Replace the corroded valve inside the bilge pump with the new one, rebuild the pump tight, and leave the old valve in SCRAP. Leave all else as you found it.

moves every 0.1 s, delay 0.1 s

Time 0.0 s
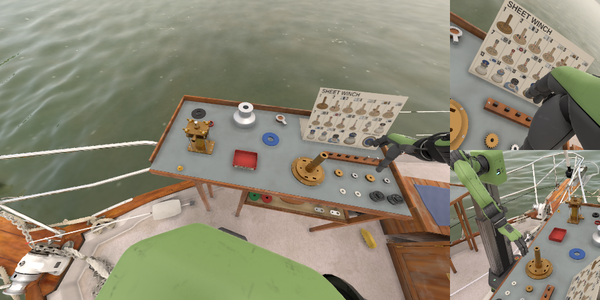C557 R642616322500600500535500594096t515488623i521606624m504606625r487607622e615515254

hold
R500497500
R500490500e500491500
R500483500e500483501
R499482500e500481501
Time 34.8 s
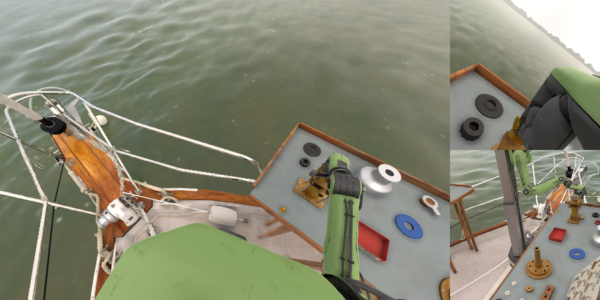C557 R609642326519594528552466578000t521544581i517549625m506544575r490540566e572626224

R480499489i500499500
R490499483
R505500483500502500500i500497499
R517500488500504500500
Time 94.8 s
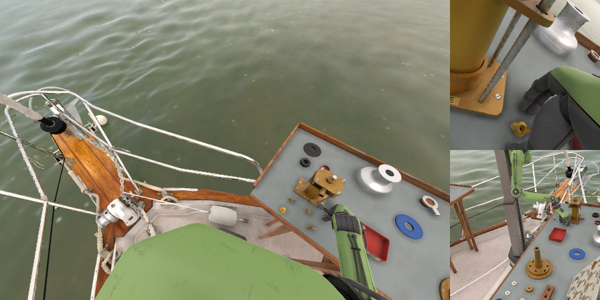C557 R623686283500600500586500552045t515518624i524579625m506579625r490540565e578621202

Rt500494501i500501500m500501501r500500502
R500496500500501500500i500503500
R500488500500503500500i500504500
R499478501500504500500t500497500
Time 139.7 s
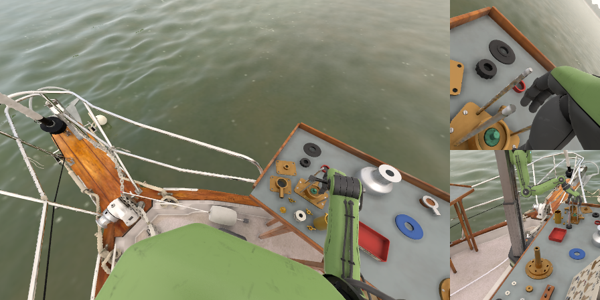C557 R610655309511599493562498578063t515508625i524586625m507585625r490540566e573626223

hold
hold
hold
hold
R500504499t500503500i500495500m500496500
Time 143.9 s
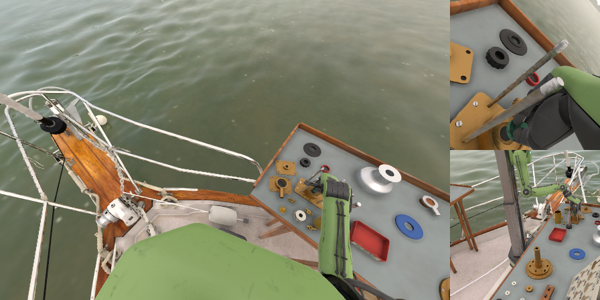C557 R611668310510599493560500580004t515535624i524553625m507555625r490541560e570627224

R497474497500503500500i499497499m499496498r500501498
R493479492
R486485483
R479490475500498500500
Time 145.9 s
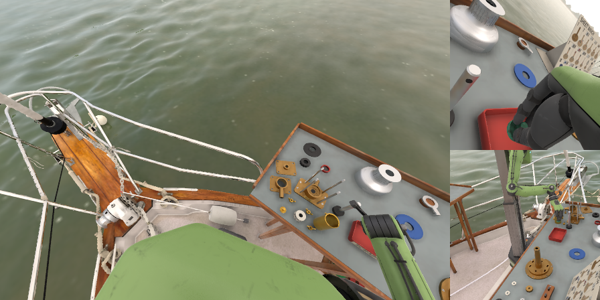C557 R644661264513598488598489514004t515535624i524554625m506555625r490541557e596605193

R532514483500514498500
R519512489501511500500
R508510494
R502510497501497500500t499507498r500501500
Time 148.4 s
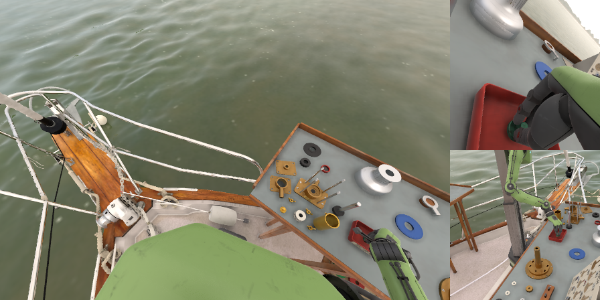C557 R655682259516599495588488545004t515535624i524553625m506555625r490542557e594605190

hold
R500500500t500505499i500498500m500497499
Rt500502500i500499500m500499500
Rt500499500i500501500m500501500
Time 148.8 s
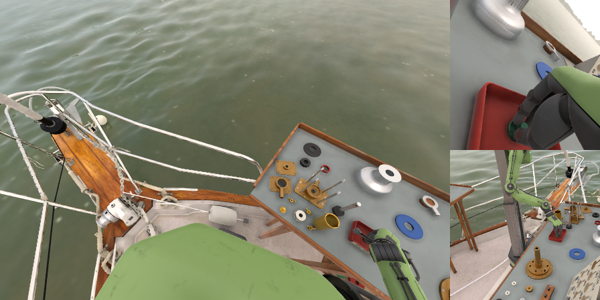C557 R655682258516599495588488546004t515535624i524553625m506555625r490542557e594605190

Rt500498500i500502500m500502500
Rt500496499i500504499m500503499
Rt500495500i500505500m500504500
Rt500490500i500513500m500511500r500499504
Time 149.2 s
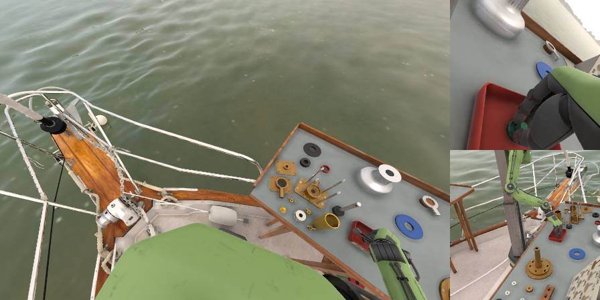C557 R655682258516599495588488546008t515533624i524555625m506558626r490542557e594605190

Rt500493500m500510500r500499505
Rr500499505
Rr500499505
hold
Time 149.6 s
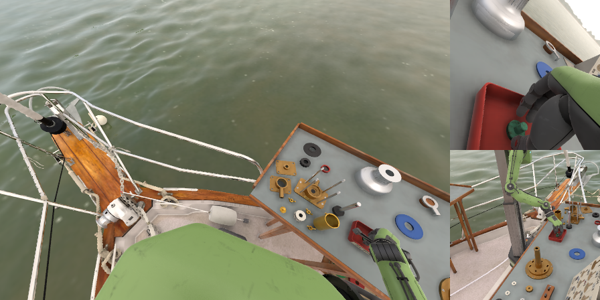C557 R655682258516599495588488546028t514525624i524568625m506568625r490541562e594605190

Rr500499503
hold
hold
R500499500
R500496500500502500500
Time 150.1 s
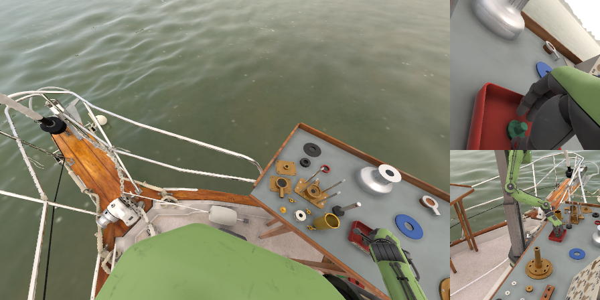C557 R655682258516599495588488546029t514525624i524568626m506569625r490540566e594605190

R500492500500505500500
R499489500500507500500
R499488501499508500500
R496485502499503499500
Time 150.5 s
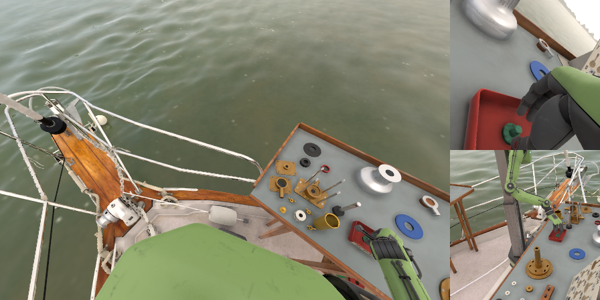C557 R655679258516599494591488539029t514525624i524568626m506569625r490540566e595604190

R491482504498496498500
R480478508498491498500
R468475514498488499500
R459474516497487499500
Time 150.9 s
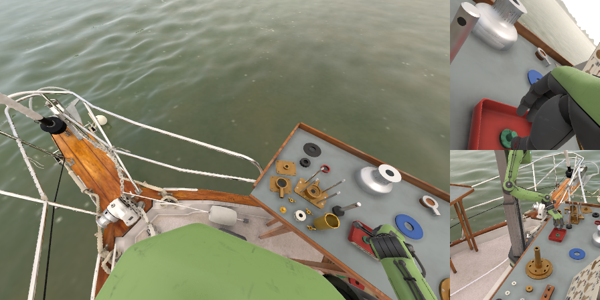C557 R649670261519598493588487545029t514525624i524568626m506569625r490540566e597600187

R455475518497486500500
R453477518497486500500
R452479518498486501500
R451484517498486501500
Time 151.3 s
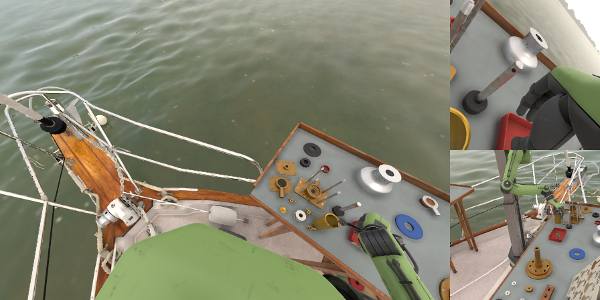C557 R630659269521597492577488563029t514525624i524568626m506569625r490540566e597598184

R450489517498486502500
R448496518499485503500
R448502519499485504500
R448508518499485504500
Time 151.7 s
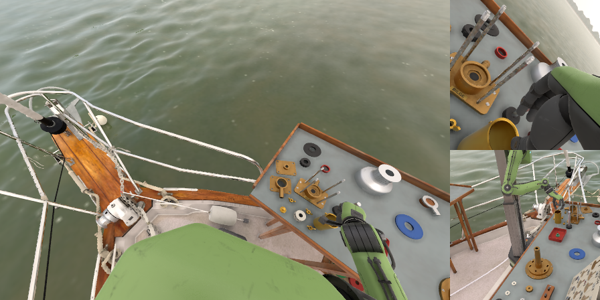C557 R609655276519598495562492578029t514525624i524568626m506569625r490540566e587607185

R449511517499485504500
R449514517499485504500
R449515517498485504500
R453514516498485503500
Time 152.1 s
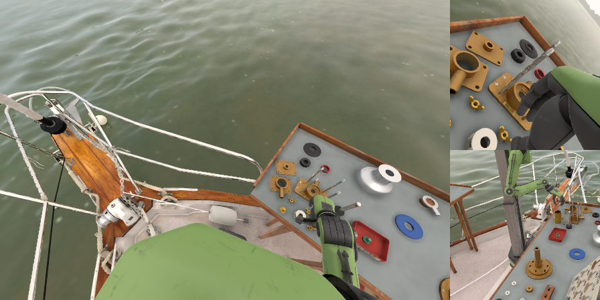C557 R590659283515599497546496589029t514525624i524568626m506569625r490540566e564622190

R459512514499487502500
R469509510499490502500
R479506506499494501500
R489503503500497501500
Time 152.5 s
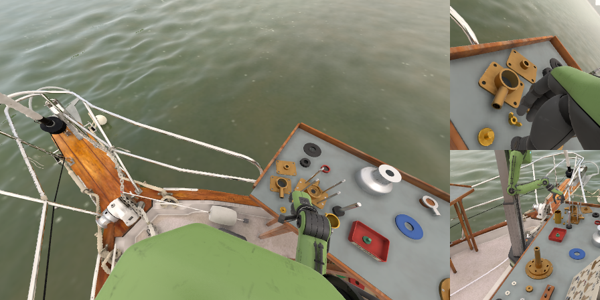C557 R573664289512599497527500596029t514525624i524568626m506569625r490540566e544627197

hold
hold
hold
R500509500
R500518500
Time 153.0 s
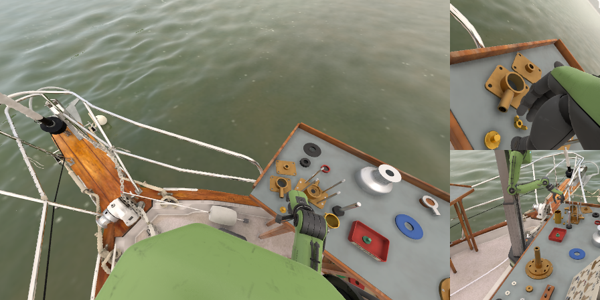C557 R571665290512599497526500597029t514525624i524568626m506569625r490540566e540628198

R500525500500499500500
R500529501
R500528501
R500525500
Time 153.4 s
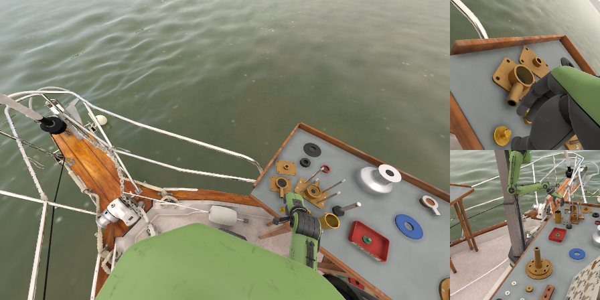C557 R571675290512599497525500597029t514525624i524568626m506569625r490540566e539628198

R500519500
R500513500
R500506500
hold
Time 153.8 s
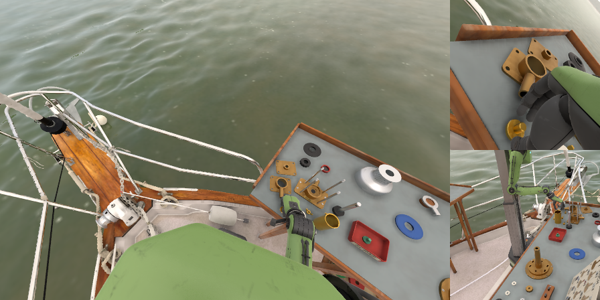C557 R571683290512599497525500597029t514525624i524568626m506569625r490540566e539628198

hold
Rt501503500i500495500m500496500
Rt501504500m500495500
Ri500494500m500495500
Rt500503501i500494500m500495500
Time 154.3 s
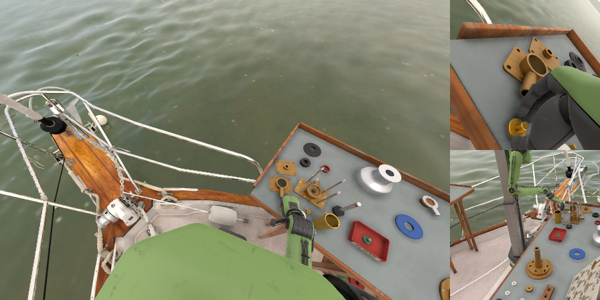C557 R571684290512599497525500597024t515527624i524565626m506566625r490540566e539628198

Rt500503501i500494500m500495500
Rt500504500i500494500m500495500
Rt500506500i500494500m500495500
Rt500506500i500499500m500495500
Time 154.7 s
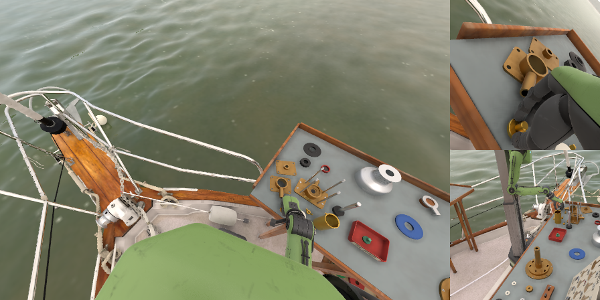C557 R571684290512599497525500597014t515530625i524558626m506560625r490540566e539628198

Rt500505500m500495500
Rt500500499m500495499
Rt500503499i499497499m500499499
Rt500508498i499495499m500498498r500500499
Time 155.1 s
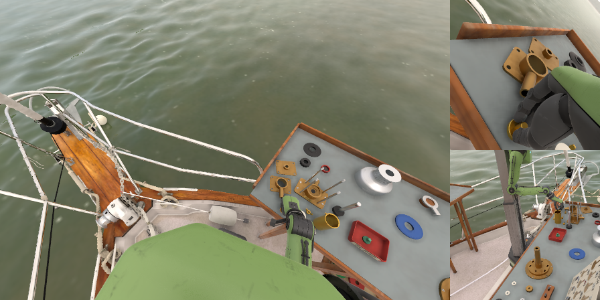C557 R571684290512599497525500597007t515534625i524557626m506555626r490540566e539628198

R499499500t500509498r500500497
R499492500t500507498
R501484501m500497499r500500497
R509475501500503500500r500500497
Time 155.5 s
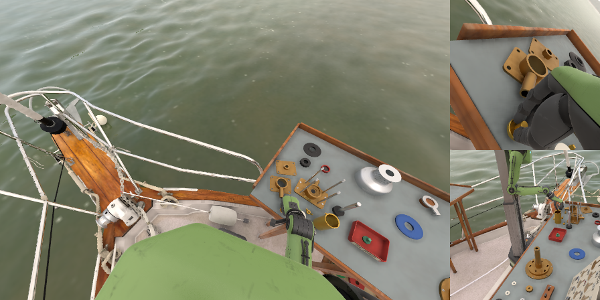C557 R571682290512599497525500597004t515536624i524555626m506556625r490540564e539628198

R517469502500507501500
R528466504500511501500
R537466506499513500500t500506499r500501498
R542467508499514499500t500507498m500496498
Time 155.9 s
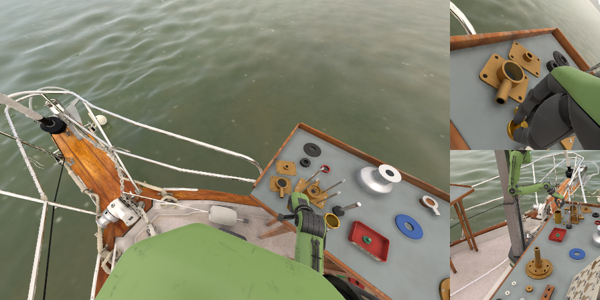C557 R578670291510599496534500594004t515536624i524555626m506555625r490540561e547628199

R543469509500515498500r500501498
R538475511500514499500i499496499r500501498
R532483513500513500500
R527493519500509500500r500501499
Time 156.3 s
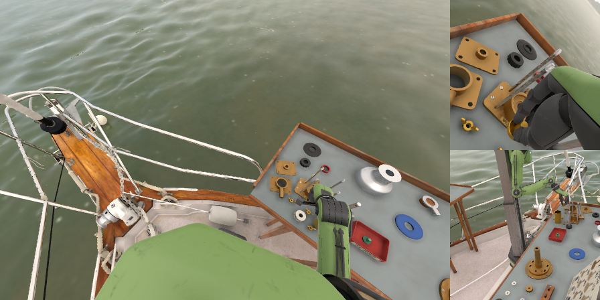C557 R594658294511599494553500585004t515536624i524555626m507555625r490541559e564627206

R525500524500506500500
R523503526500504500500
R522503525
R518502521500501499500
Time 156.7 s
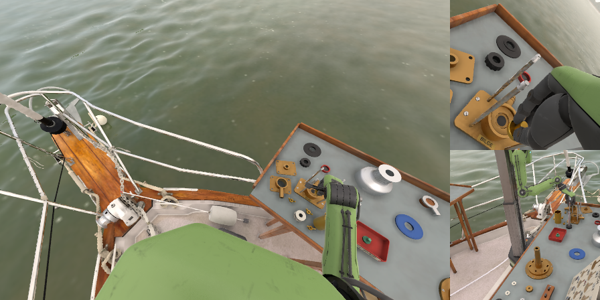C557 R605657304509599492562500578004t515536624i524555626m507555625r490542558e571626218

R513502515500501500500
R507501508i500497499
Rt500505499i500498499m499497499r500500501
hold
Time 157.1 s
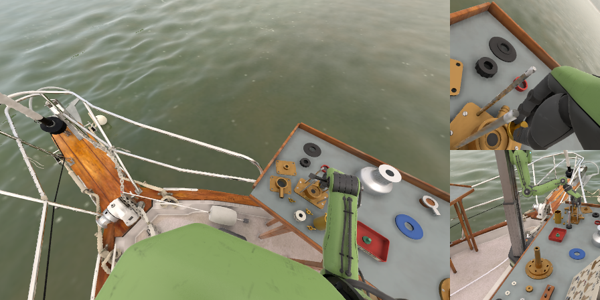C557 R611658311509599492563500577004t515536624i524555626m507555625r490542558e573626226

hold
Rr500499501
R500501500
R500508500
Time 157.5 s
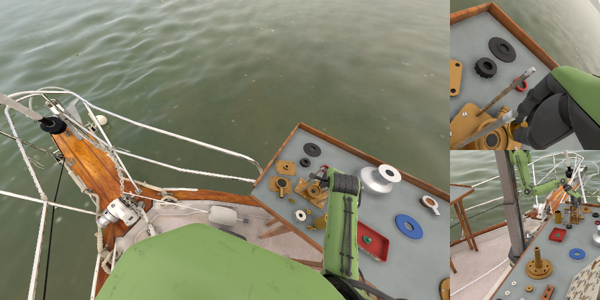C557 R611658311510599492563500577004t515536625i524555626m506555625r490542559e573626226

R500516500501499500500
R500520500501498500500
R499522500500498500500
R499522500500498500500
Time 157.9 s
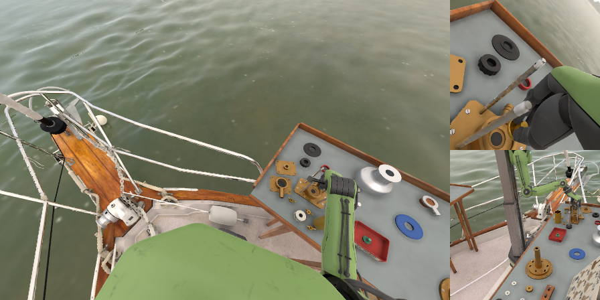C557 R611662311509599493562500578004t515536625i524555626m506555625r490541559e572626224

R499521500500497500500
R500518500
R500515500500498500500
R500512500
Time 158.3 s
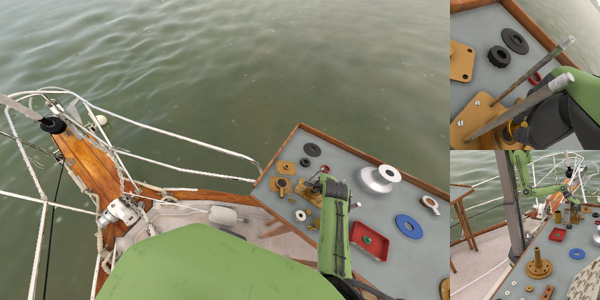C557 R611672311509599493559500581004t515536625i524555626m506555625r490541559e570627224

R500509500
hold
R499501500
hold
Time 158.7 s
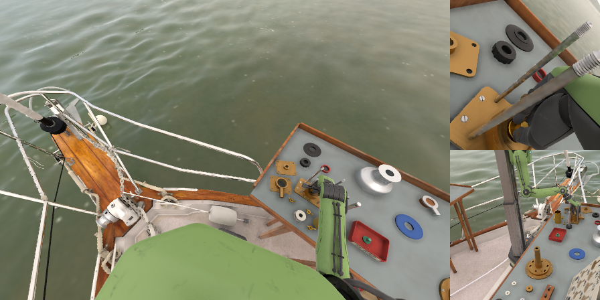C557 R611676311509599493558500581004t515536625i524554625m506555625r490541559e569627224

hold
R500501500t500504499m500498499
Rt500501500i500499500m500499500
Rt500499500i500501500m500501500
Rt500498500i500503500m500502500
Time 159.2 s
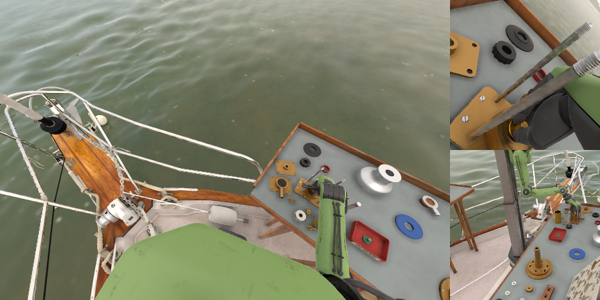C557 R611676311509599493558500581004t515535625i524554625m506555625r490541559e569627224

Rt500497500i500504500m500504500
Rt500496500i500506500m500505500
Rt500489500i500516500m500513500r500499503
Rt500482500i500523500m500519500r500499505
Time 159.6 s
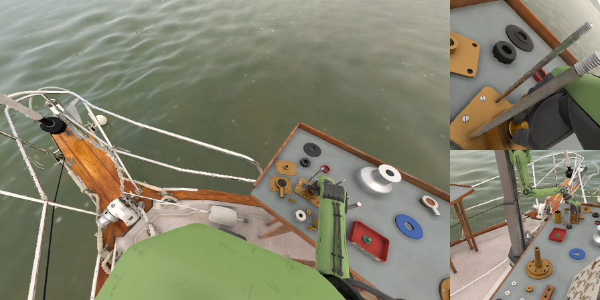C557 R611676311509599493558500581010t515532625i524557625m506559625r490541559e569627224

Rt500477499i499529499m500524500r500499505
Ri500522500r500500504
Rt501481499i501522500m501515500
Rt501480500i502520500m501509500
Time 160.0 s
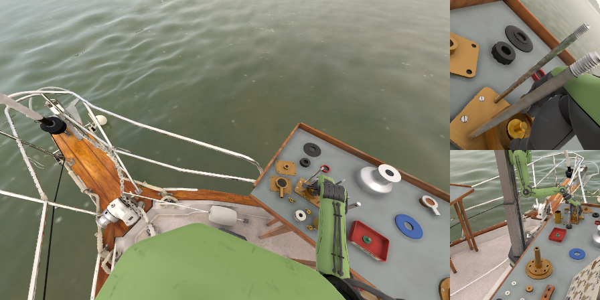C557 R611675311510599494558499581041t514521624i522575624m506580625r490540564e569627225

Rt501478500i502522500m500502500
Rt501485500i502523500m500498500
Rt500501500i503523499
Rt500507501i504524499
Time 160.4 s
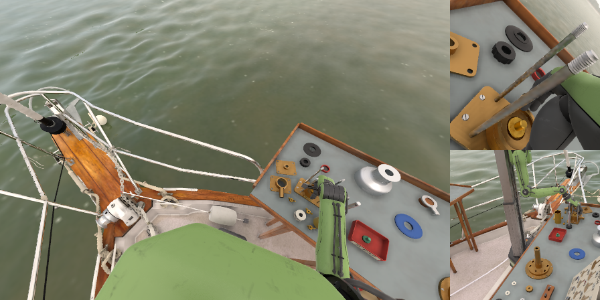C557 R611675311510599494558499581068t515500624i522579624m506587625r490540566e570627225

R503503504t500508501i504525499
R503498504i504526498
R503491505499501500500i504527497
R502482505499502500500i502507499
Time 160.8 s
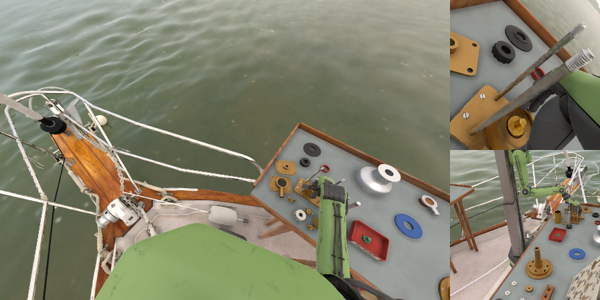C557 R611675311510599494558499581066t515507625i524592625m506586625r490540566e570627224

R500473501500503500500i499487502
R499467499500504500500i498482503
R498466498500504500500i498487501
R497469497501501498500i499494500
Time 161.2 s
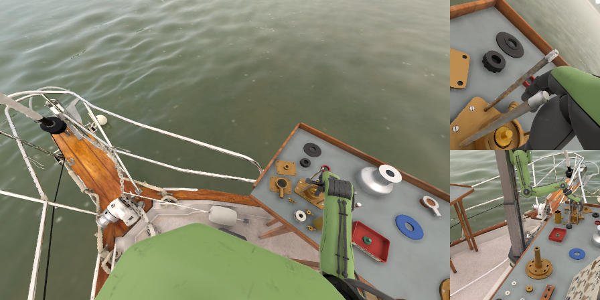C557 R611665311509599493562500579065t515508625i525592625m506586625r490540566e571626225

R494473492502499497500
R487475481502497496500
R480478471502495496500
R477488466501495497500
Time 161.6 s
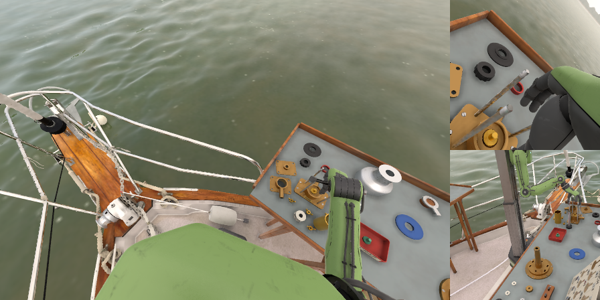C557 R608652307513599496561495579062t515508625i524586625m506586625r490540566e573625219

R476499466500495499500
R476513469499495501500
R475524472497494503500
R475528476497494503500
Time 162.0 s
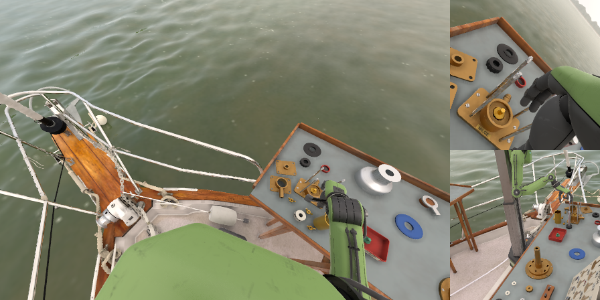C557 R599651293516599497555493584062t515508625i524586625m506586625r490540566e570624203

R477527481497494503500
R483521486498496502500
R488515491498497502500
R494508496
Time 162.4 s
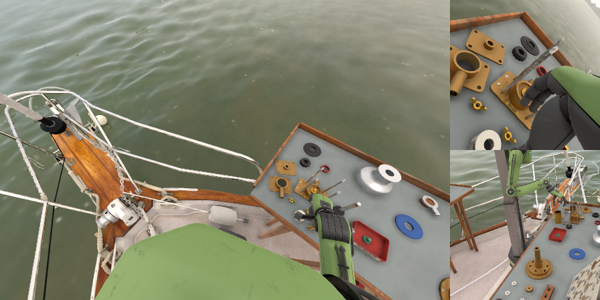C557 R590662284512599495548499588062t515508625i524586625m506586625r490540566e562623193

hold
hold
hold
R500507500500499500500
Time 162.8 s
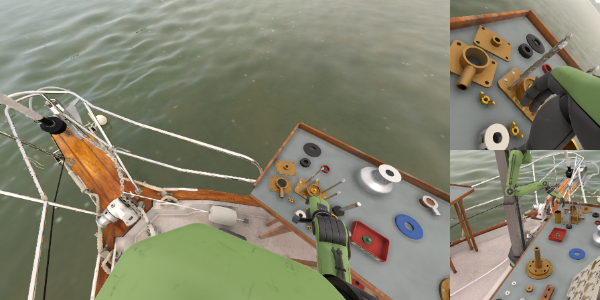C557 R588664283511599494547500588062t515508625i524586625m506586625r490540566e561623191

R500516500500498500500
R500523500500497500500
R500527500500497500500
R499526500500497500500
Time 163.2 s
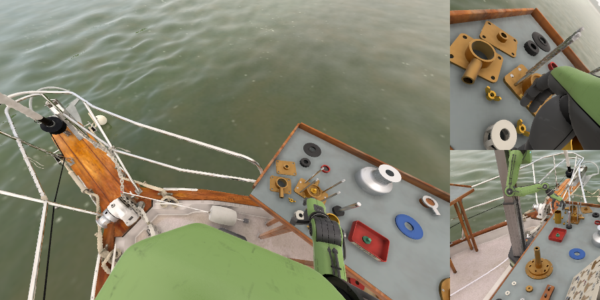C557 R588671283512599494544500590062t515508625i524586625m506586625r490540566e559623191

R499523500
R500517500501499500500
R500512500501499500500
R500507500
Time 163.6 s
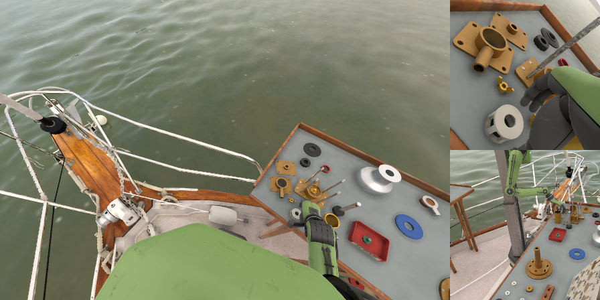C557 R588680283512599495542500591062t515508625i524586625m506586625r490540566e556624192

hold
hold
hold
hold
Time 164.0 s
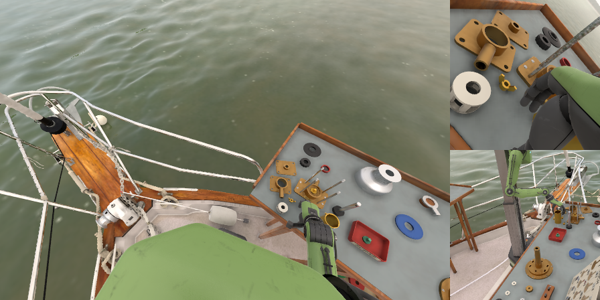C557 R588681283512599495541500591062t515508625i524586625m506586625r490540566e556624192

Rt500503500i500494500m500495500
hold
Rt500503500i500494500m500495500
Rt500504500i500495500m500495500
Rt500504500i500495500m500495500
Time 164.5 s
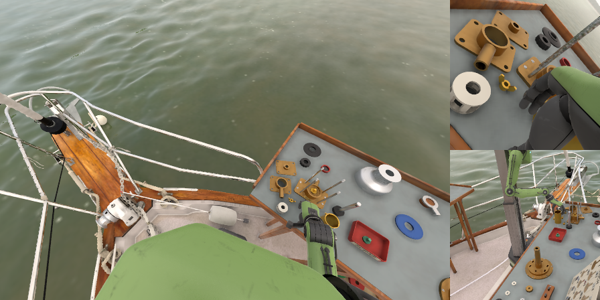C557 R588681283512599495541500591055t515511625i524580625m506581625r490540566e556624192

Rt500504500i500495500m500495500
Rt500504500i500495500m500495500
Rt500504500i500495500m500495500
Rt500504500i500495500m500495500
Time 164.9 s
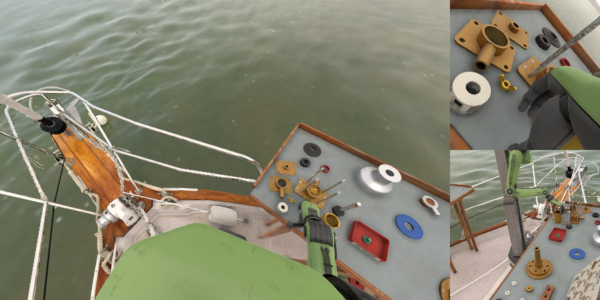C557 R588681283512599495541500591044t515515625i524574625m506575625r490540566e556624192

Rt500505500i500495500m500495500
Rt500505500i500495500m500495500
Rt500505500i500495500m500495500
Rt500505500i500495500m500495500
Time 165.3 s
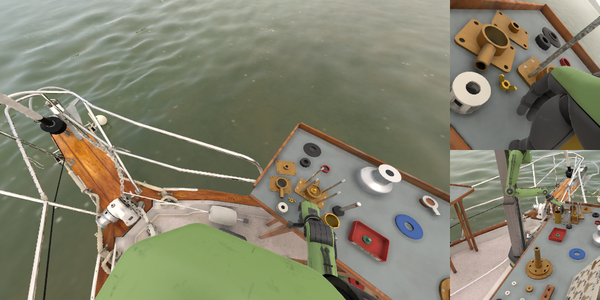C557 R588681283512599495541500591033t515521625i524568625m506569625r490540566e556624192

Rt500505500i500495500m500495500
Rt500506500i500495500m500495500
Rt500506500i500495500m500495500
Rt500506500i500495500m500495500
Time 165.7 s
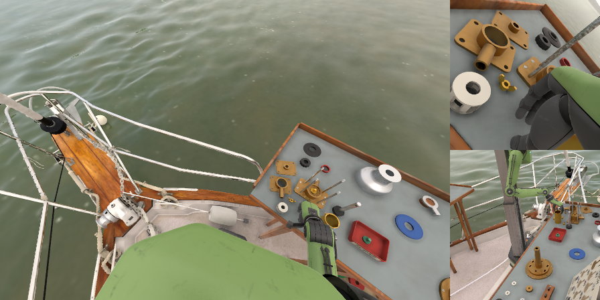C557 R588681283512599495541500591021t515526625i524562625m506563625r490540566e556624192

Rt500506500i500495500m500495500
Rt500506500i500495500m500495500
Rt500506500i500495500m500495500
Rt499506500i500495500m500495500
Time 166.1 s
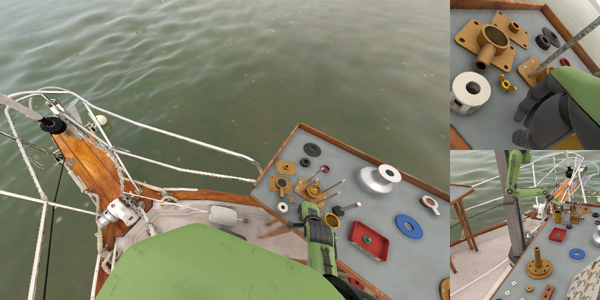C557 R588681283512599495541500591008t516534625i524556626m506557625r490540566e556624192

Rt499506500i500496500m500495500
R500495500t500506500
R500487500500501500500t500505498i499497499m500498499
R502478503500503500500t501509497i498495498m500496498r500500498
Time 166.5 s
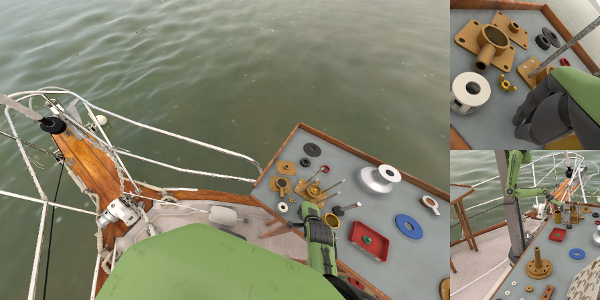C557 R588680283512599495541500591000t515540625i524551626m506551626r490540566e556624192

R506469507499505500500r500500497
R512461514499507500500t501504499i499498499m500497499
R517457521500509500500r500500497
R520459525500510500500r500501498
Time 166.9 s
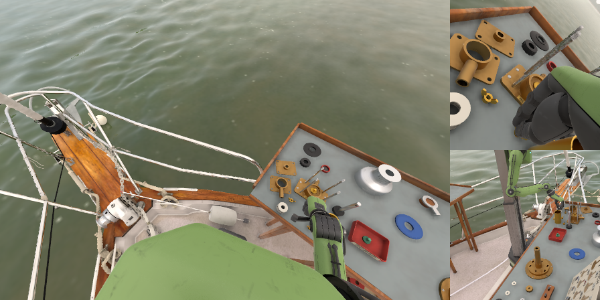C557 R591668286511599494547500588000t515542624i523550625m507551625r490540563e561624195

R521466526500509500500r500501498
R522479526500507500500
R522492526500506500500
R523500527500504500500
